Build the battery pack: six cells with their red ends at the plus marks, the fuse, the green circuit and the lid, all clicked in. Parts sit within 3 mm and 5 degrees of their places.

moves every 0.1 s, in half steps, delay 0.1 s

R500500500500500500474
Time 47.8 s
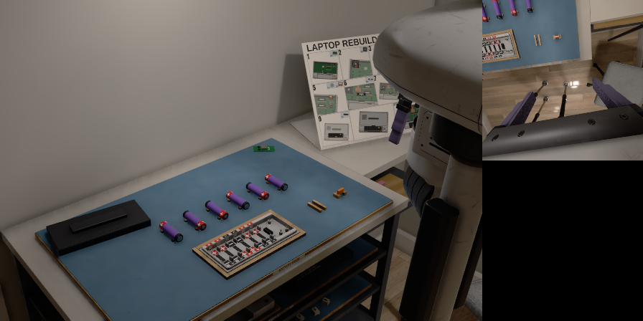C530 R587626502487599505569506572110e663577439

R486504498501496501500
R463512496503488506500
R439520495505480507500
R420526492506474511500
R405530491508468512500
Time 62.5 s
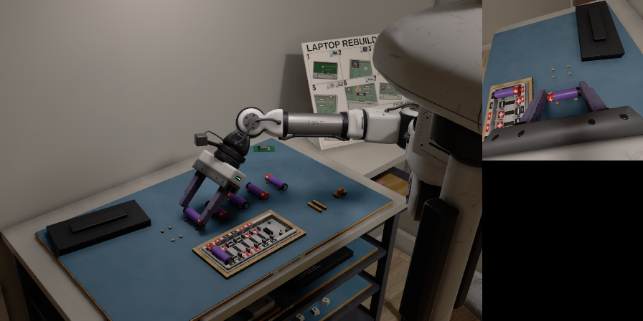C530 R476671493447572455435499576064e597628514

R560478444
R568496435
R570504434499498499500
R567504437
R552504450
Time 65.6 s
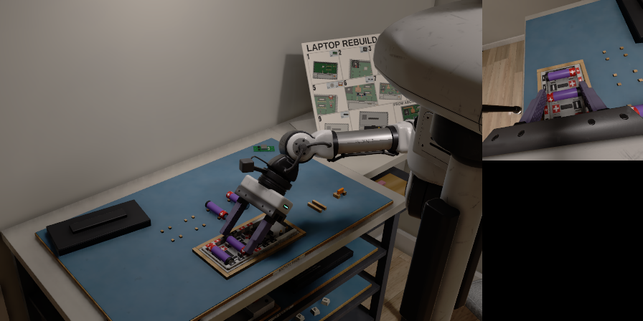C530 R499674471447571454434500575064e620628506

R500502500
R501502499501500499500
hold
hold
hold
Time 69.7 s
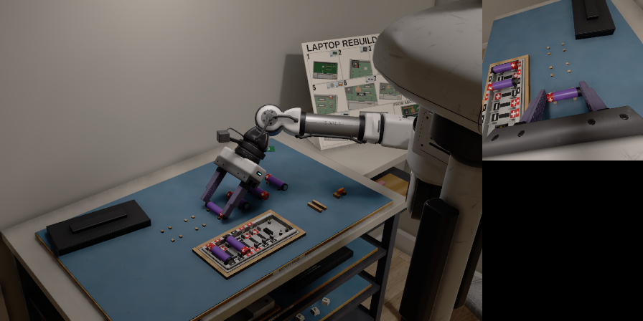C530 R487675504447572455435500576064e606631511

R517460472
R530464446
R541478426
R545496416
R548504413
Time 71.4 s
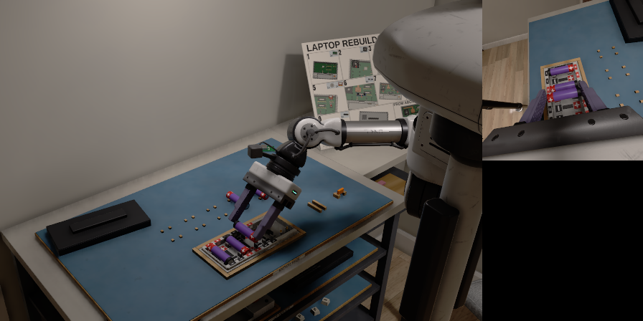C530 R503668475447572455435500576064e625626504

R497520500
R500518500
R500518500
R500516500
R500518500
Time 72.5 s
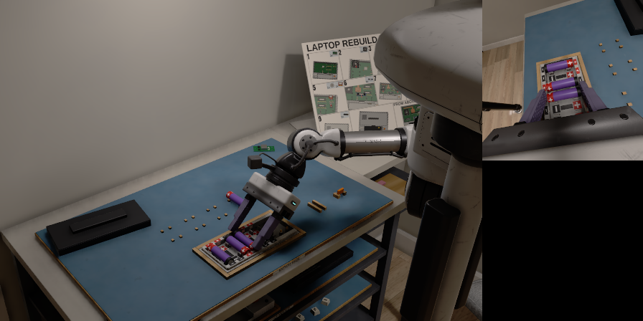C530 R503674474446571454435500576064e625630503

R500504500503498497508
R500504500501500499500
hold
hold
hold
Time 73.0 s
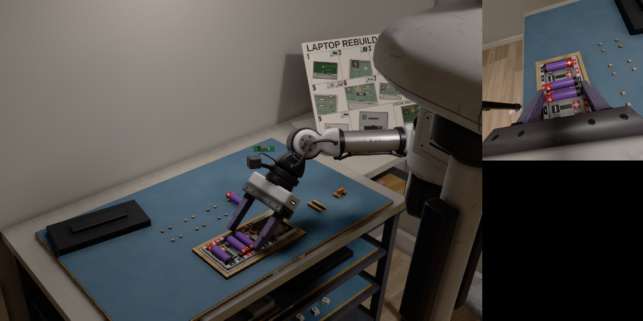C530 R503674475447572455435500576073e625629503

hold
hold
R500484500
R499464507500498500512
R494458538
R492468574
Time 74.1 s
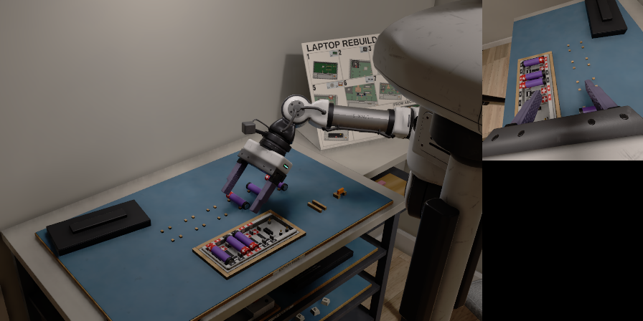C530 R500667500448572454435501576084e619627507

R494504554
R497502527
hold
R499500501
hold
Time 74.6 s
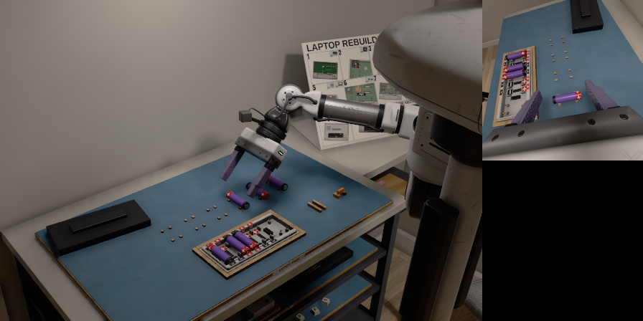C530 R499667513448572454435500576084e615628509

hold
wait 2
R500514503
R500526506
R499530504
R499528501
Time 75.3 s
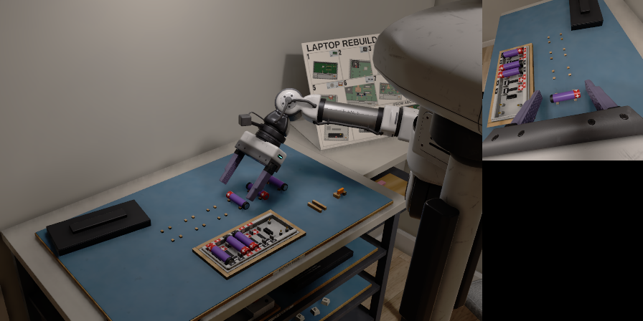C530 R499671514447572455435500576084e614629509

R500522500
R500514500
hold
hold
R500500500500500500471
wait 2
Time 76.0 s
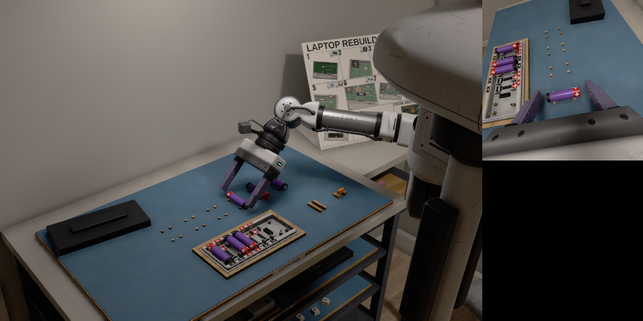C530 R499675514447572454435500576084e614631508

hold
hold
hold
hold
hold
R501482499
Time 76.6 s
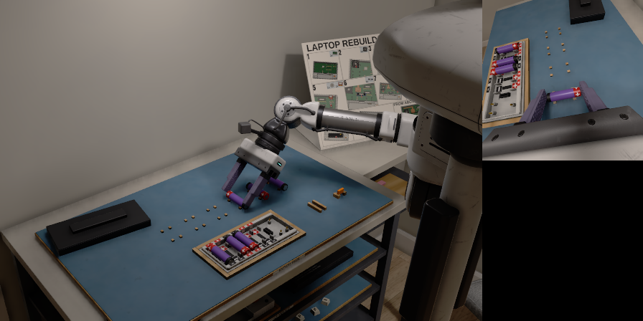C530 R499675514447572454435500576064e614631508

R504464493
R509460464
R516468430
R522484409
R524498400500498500500
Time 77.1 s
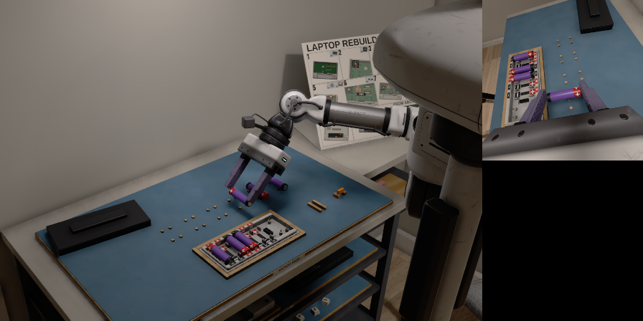C530 R501667504447572455435500576064e618628507

R526504396
R526504401
R520502423500500500500
R512502449
R506502476
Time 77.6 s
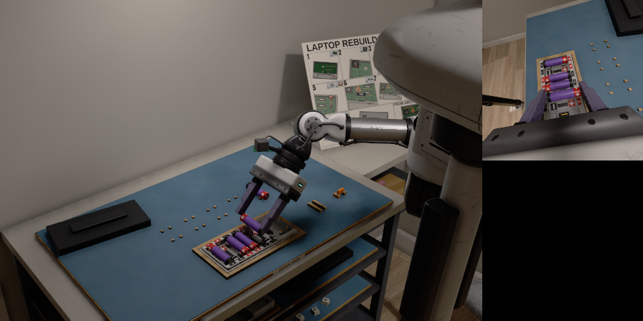C530 R507668480448572455435500576064e628627502

hold
R500500500
hold
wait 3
R499508501
R499516501
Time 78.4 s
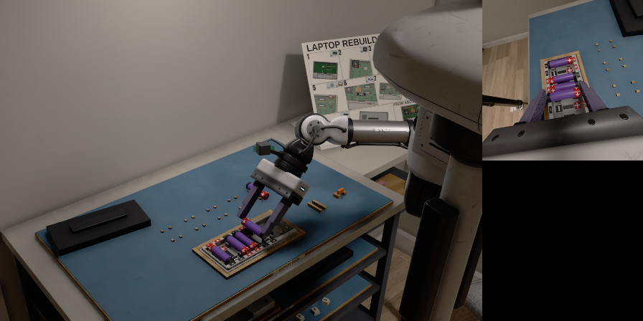C530 R508668478448572454434500575064e629627501

R497518500
R500518500
R500516500
R500516500
R500520500
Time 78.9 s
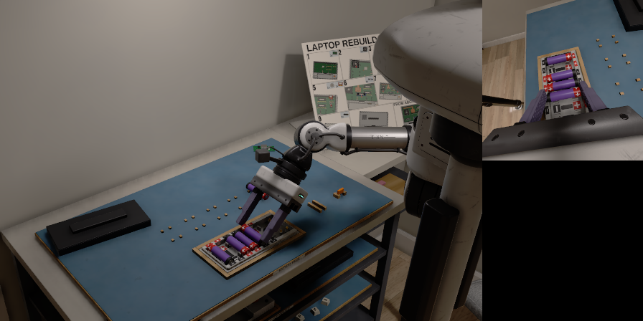C530 R507673478448572454434500575064e629629501

R500522500499500499500
R500516500
hold
hold
R500510500
R500504500503500497510
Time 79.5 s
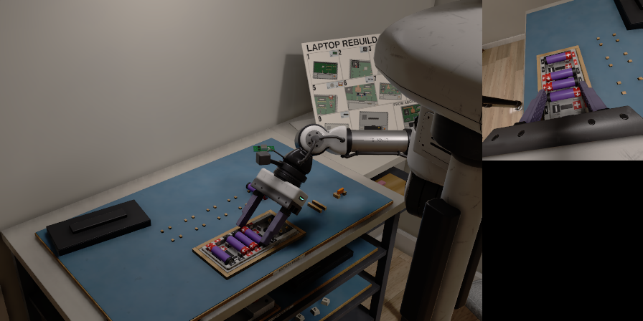C530 R507674478447571454434500576064e629631500

R500504500503500497508
hold
hold
hold
hold
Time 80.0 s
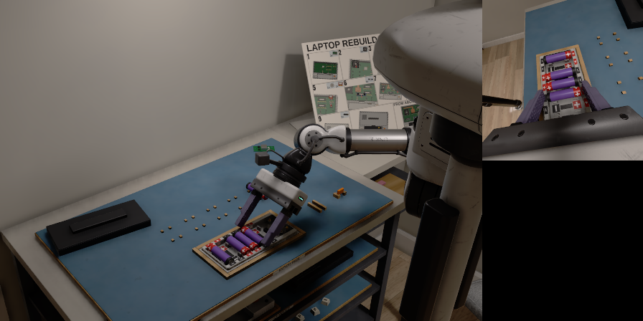C530 R507674478448572454434501576072e629630501

R500502500500500500500
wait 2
R500484500
R500468506500500500512
R508460532
R518462563
R525478585
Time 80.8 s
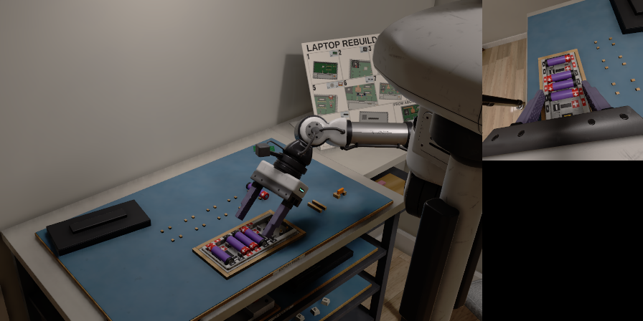C530 R508669481448572454434501576072e629628501

R526494595
R527502601
R527504601
R528504599
R526504598
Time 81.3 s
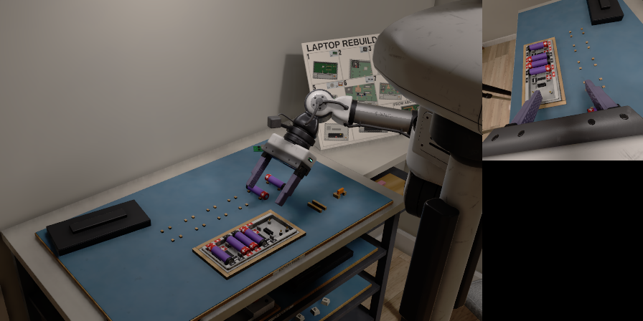C530 R515666506448572454434500576084e630628500

R526506598
R525504594
R518504571
R512502546
R505500524
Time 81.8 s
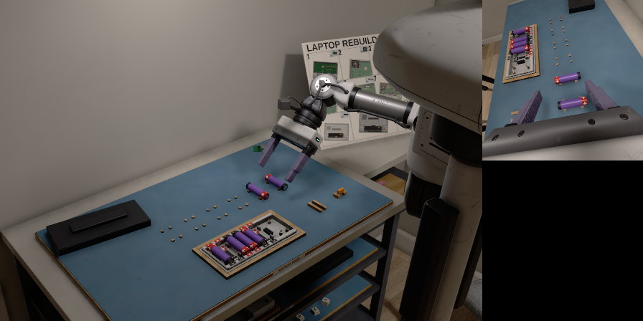C530 R522667531448572454434501575084e625627504

hold
hold
hold
hold
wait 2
R500514503
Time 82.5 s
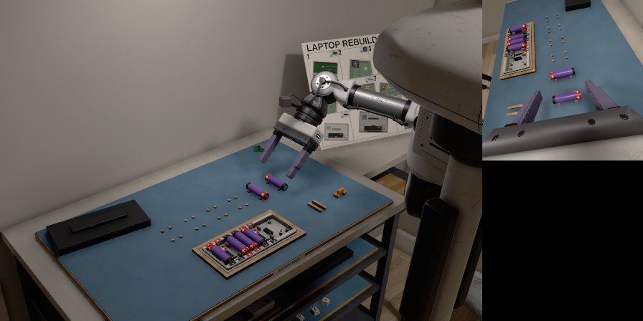C530 R522667534448572454435500576084e624627504

R499526504
R500532503
R500530500
R500522500
R500512500
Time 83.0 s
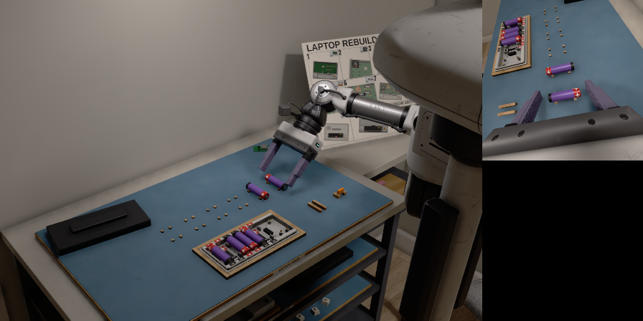C530 R522674534448572454434500576084e623630504

R500506500
hold
hold
R500500500500500500471
hold
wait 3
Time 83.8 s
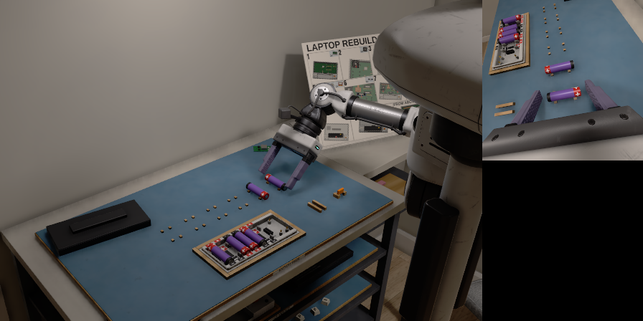C530 R522675534448572454434500576084e623631504

hold
hold
hold
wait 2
R500484500
R498468496
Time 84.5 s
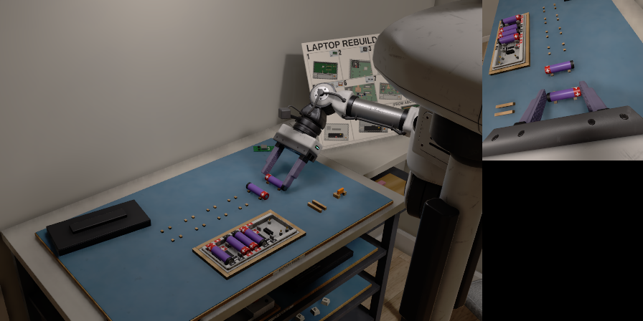C530 R522675534448572454434500576064e623631504

R493460472
R489464444
R486478421
R482494407
R481502403
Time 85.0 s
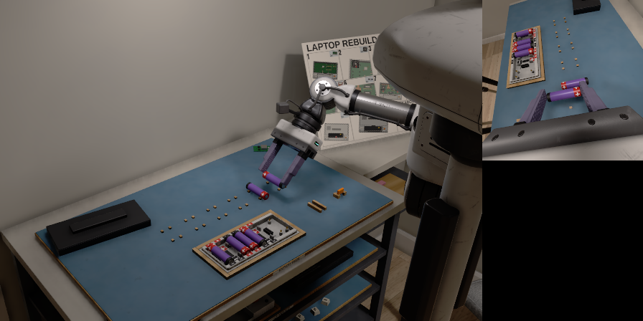C530 R520667521448572455435500576064e627628502

R481502403
R479502405501500501500
R479504405
R481502406
R484502411
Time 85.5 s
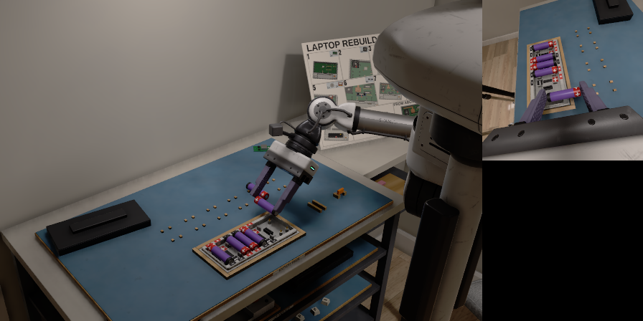C530 R514668495447572455435499576064e633629498

R486502433
R491500456
R496500478
hold
hold
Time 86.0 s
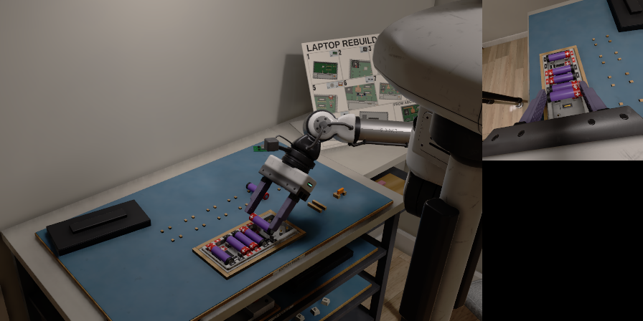C530 R512668482447572455435500576064e633628498

hold
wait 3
R500510500499500499500
R500518500
R499520501
R499518501
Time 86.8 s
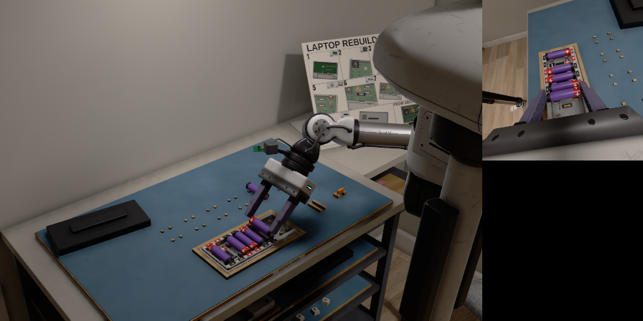C530 R512670482448572454435501576064e632629498

R500518500
R500516500
R500520500
R500524500
R500518500
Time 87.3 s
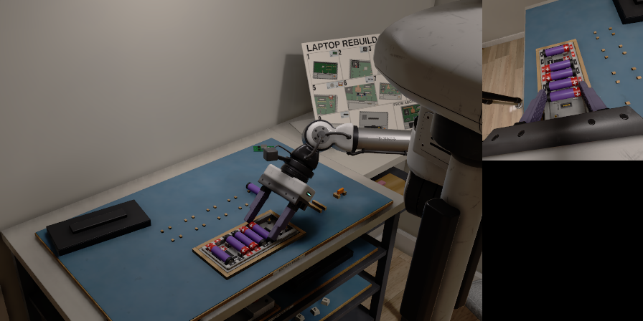C530 R512674482447571454435500576064e632631498

hold
hold
R500510500
R500504500501500496510
R500504500500500497508
hold
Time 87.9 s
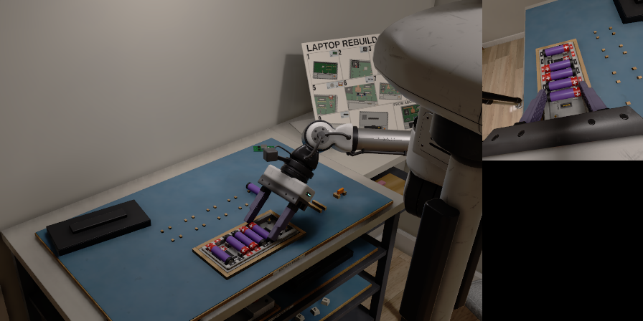C530 R511674482447572454435501576064e632632498

hold
hold
R500502500
hold
hold
R501484499
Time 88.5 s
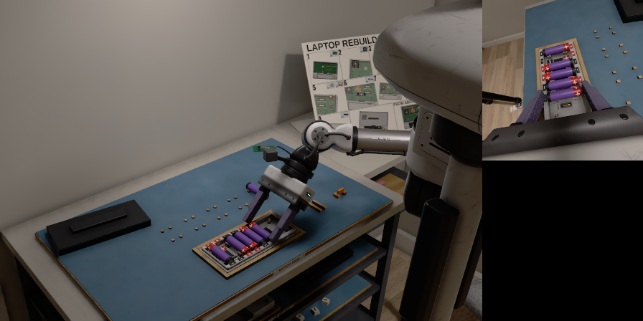C530 R512674482448572454435501576072e632632498

R499466501501504499512
R496458516504526493500
R494462530504550487500
R494478538505564486500
R496494543505570486500
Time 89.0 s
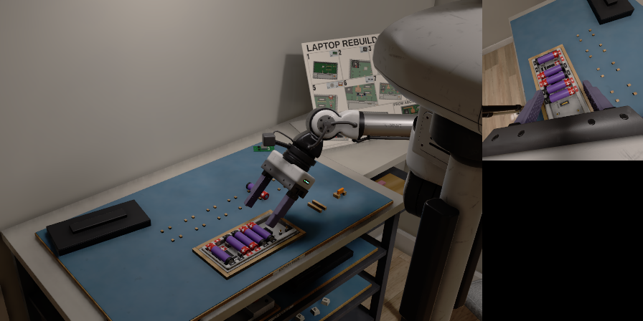C530 R511666486443576469455502589083e634622498

R499502543504572484500
R499504543501572484500
R499504543499574483500
R500504544497576483500
R502504542494578483500
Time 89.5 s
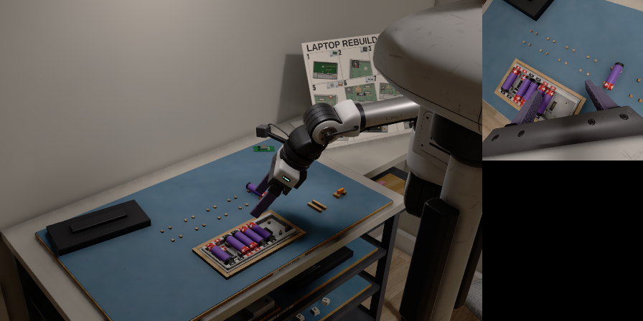C530 R511667498449586509520502598084e631604501

R503504541491580483500
R504504539488582483500
R504504539485584486500
R506504538484584488500
R506504535481586491500
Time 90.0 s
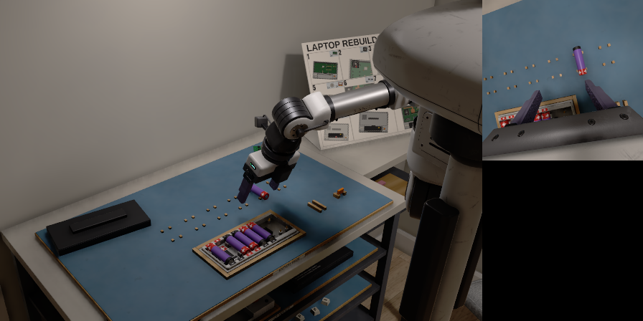C530 R511668509478594527582503557084e614599510

R506504535479588494500
R503504535476588497500
R500504535476590502500
R499504534478592504500
R499502534478590507500
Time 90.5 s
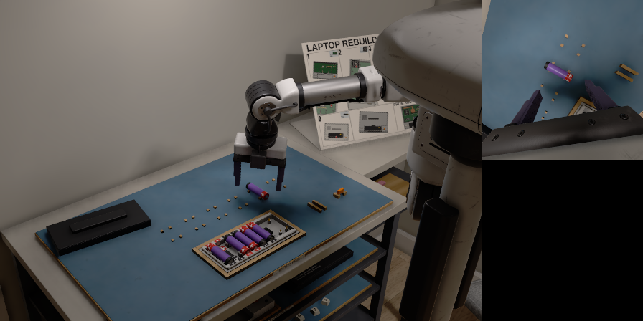C530 R512669518500599515597503478084e603601514

R497502533479584508500
R497502524485566508500
R496502516490546505500
R498500509494524503500
hold
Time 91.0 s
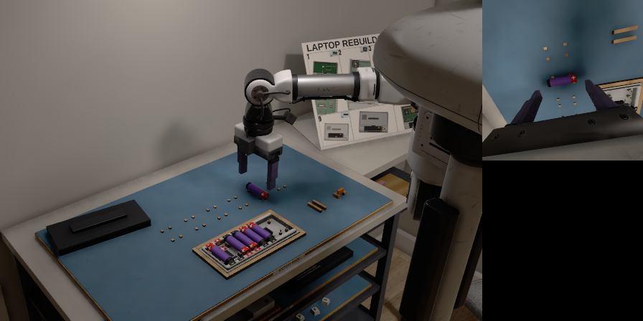C530 R511669525500600500567500425084e601605514

R501500501500500500500
hold
hold
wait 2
R503514500
R506526503
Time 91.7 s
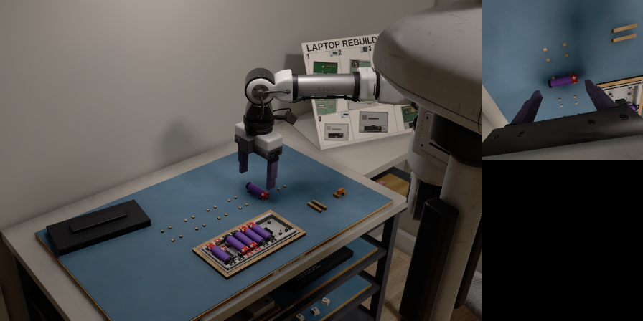C530 R511669525500600500566500425084e602606514

R504530501
R503528500
R500520500
R500514500
hold
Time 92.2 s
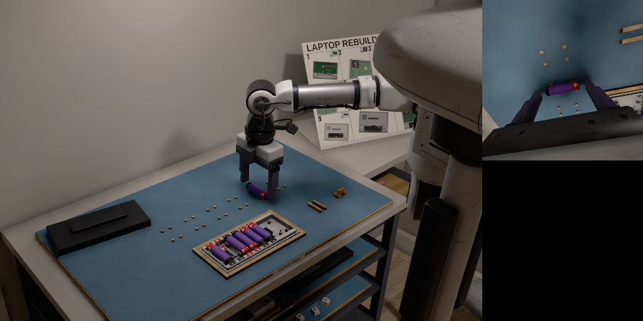C530 R512676526500600500566500425084e602609514

hold
R500500500500502500471
hold
hold
hold
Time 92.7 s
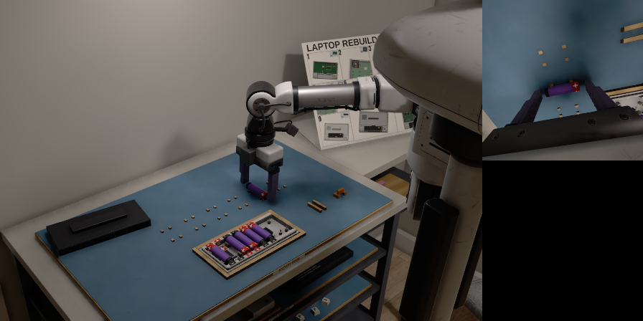C530 R512677525500600500565500424077e602609514

hold
hold
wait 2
R500482500
R498464496500492500500
R493460478500464500500
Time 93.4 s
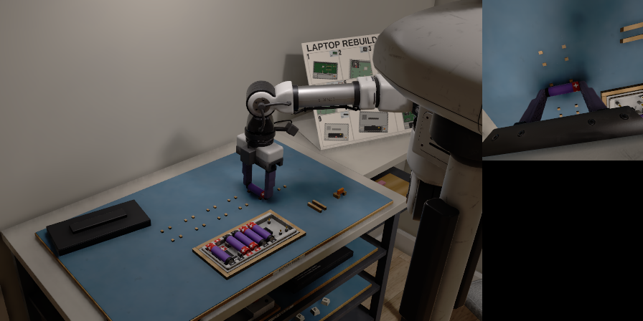C530 R512675525500600500565500424064e602609514

R488466457500430500500
R484480444501410499500e486498503
R482494437501402499500
R480500436500398500500
R480502436500396500500
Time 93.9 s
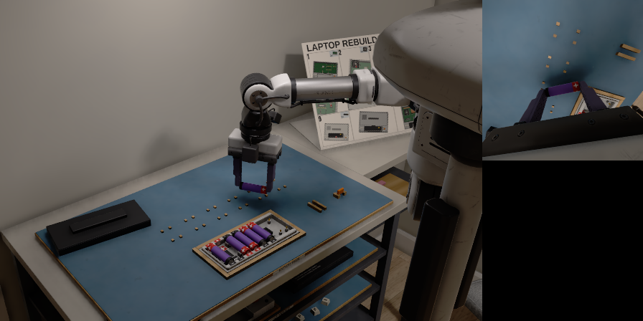C530 R509668514500600500597500477064e600606515

R480502436500398500500
R482502434500398500500
R483502436500398500500
R482502437500398500500e463510504
R480502436500398500500e461514504
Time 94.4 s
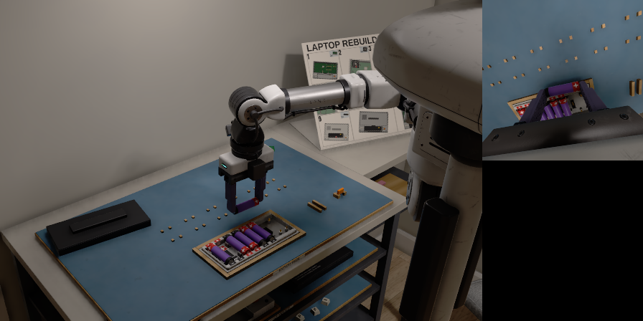C530 R504669497500600500574500567064e593606516

R480502436500398500500
R482502437500398500500
R482500437500398500500
R482502437500398500500
R482502440500404500500
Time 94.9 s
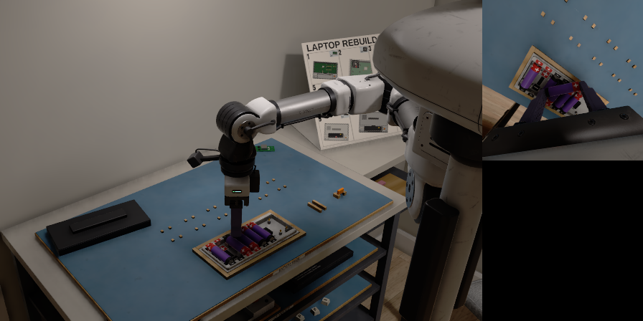C530 R499669479500600500489500599064e582608517

R487502452500424500500
R492500468500450500500
R495500485500476500500
R498500496500492500500
hold
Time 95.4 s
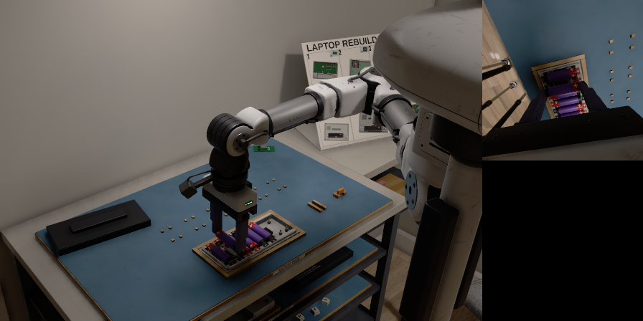C530 R496670468500600500435500576064e573608517

hold
hold
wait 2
R501508501
R500516503499500499500
R500520503
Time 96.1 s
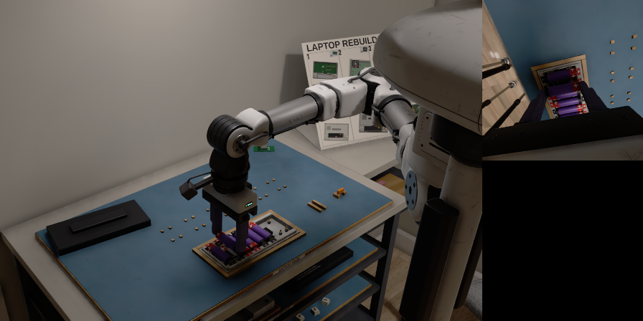C530 R496671469500600500434500575064e573608517

R500518500e499518501
R500516500
R500516500
R500518500
R500522500
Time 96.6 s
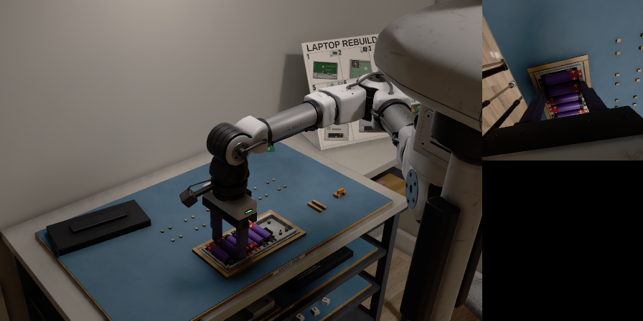C530 R496675469500600499434501575064e573611517

hold
R500514500
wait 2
R500508500
R500504500500500500510
R500502500500500500508
hold
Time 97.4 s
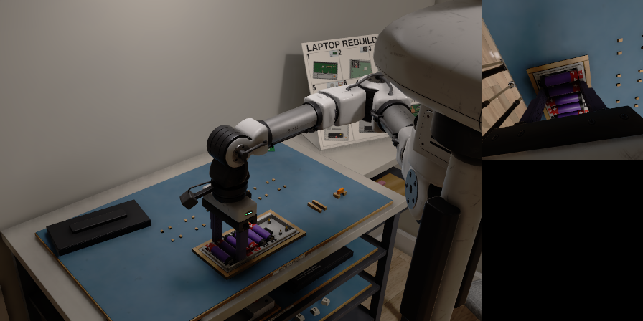C530 R496676469500600499434501575064e573612517

hold
hold
hold
hold
hold
R500482500
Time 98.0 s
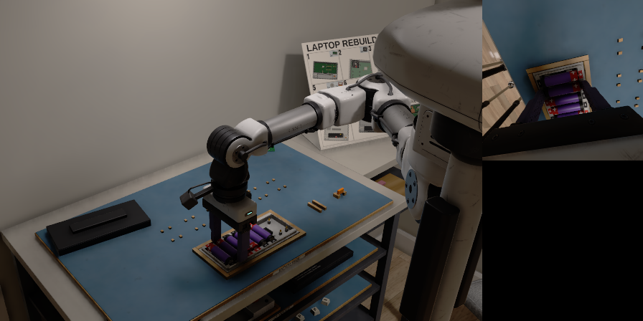C530 R496676469500600499434501575072e573612517

R506464505500500500460
R531460526500500500460
R557468550500500500466
R573482565
R579496570
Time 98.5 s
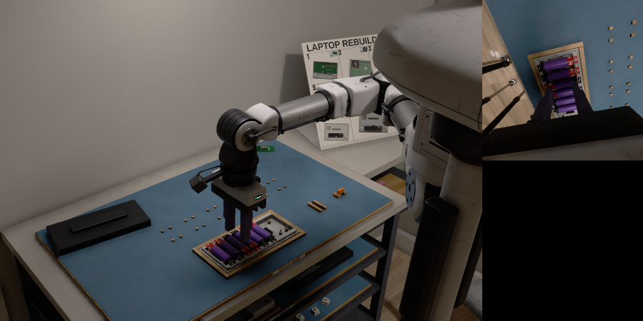C530 R503669474500600499434501575029e583608517

R582502573501500499500
R584504575e614510471
R585504573
R583502572
R582502573
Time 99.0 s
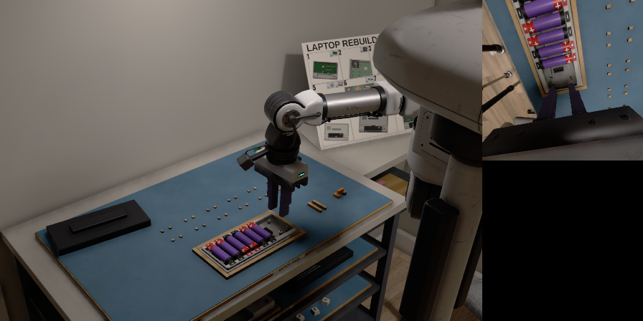C530 R524668494500600499434501575024e614609511

R582502573
R582504573
R583504572
R582502570503500500500
R576502568
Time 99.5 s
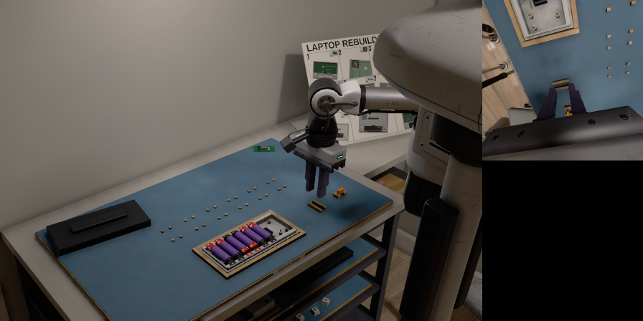C530 R547669513500600499434501575024e636609498

R560502553
R541502538
R521500519
hold
R500500500
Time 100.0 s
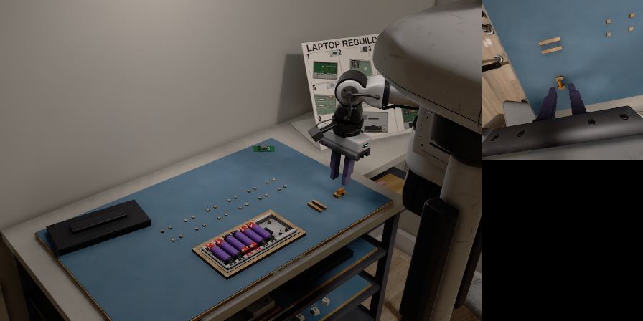C530 R561669526500600500434500575024e644609490

hold
hold
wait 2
R503510497
R503522494e506520497
R503528494
